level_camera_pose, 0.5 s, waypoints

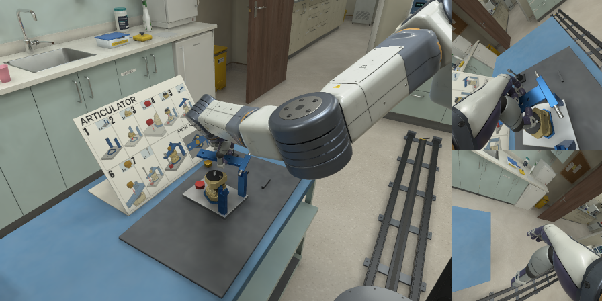R 387 92 1133, 0 100 0, -38 0 92, 96, tips 15 -12 123, 21 106 124, 4 106 125, -13 107 122, -28 104 102. L 0 507 731, 0 100 0, -32 0 -95, 17, tips 17 -25 107, 17 -69 107, 6 -45 62, -10 -43 56, -22 -42 51. Base. Camera 630, 0 54 84, 100 0 0
R597523533500600500462500592096t500500500i500500500m500500500r500500500l500500500 L500627433500600500468500405017t500500500i500500500m500500500r500500500l500500500 B500500500

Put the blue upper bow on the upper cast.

L494629426500600500441500419002t501486495i502512495
